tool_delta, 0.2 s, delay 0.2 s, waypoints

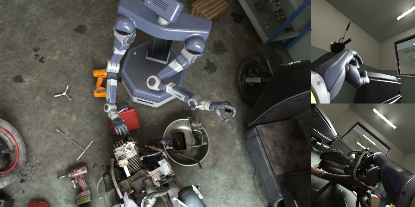R -43 1355 298, 39 43 -81, 26 -90 -35, 16, tips 15 32 124, 24 62 125, 6 62 125, -10 40 66, -21 39 59. L 511 964 315, 57 -4 -82, -40 86 -32, 12, tips 18 -28 106, 17 -66 108, 6 -43 74, -10 -40 66, -22 -39 60. Base. Camera 1641, 10 92 37, 99 -11 0

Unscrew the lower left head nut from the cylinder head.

R500500500500500586501t500500500i500499500m500500500r500500500l500500499 L500501501500499501501t500500500i500500500m500499499r500500500l500500500 B500500500
